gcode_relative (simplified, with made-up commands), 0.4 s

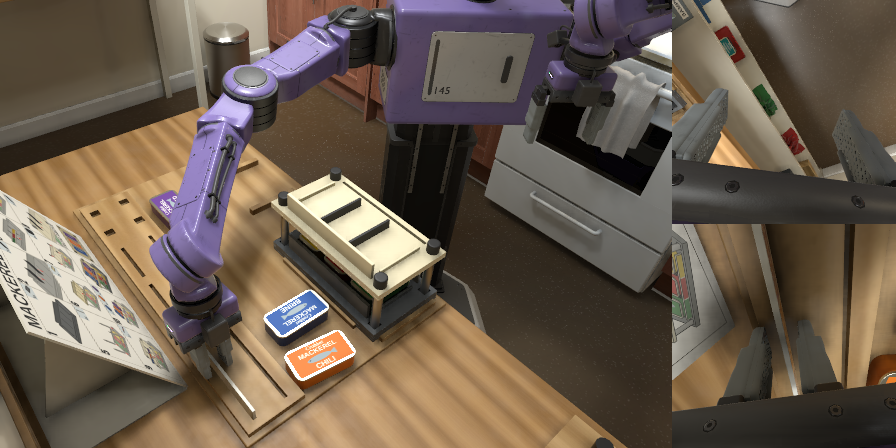R 643 -476 37, 10 7 -99, -62 79 0, 26. L 346 96 258, 0 0 -100, 0 100 0, 94. Base. Camera 1132 -341 757, -74 6 -67, 4 100 4

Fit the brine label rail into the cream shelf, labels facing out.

T1 G91 G1 X0.3 Y-0.5 Z-0.6 A0.0 B0.0 C0.0 S0.0
